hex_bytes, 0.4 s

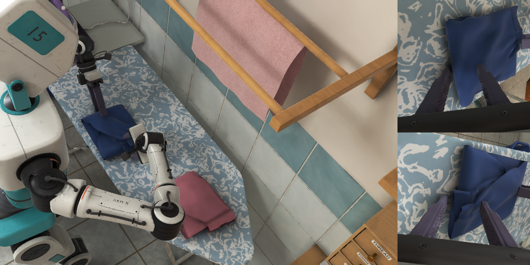R -63 1325 887, -30 83 47, -44 -56 70, 64. L -191 1329 1041, 30 82 -48, 45 -57 -69, 51. Base. Camera 1361, 12 80 59, 99 -14 0

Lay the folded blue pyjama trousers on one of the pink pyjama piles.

7FE81885D800800800AB780980B834800800800ABC800800800
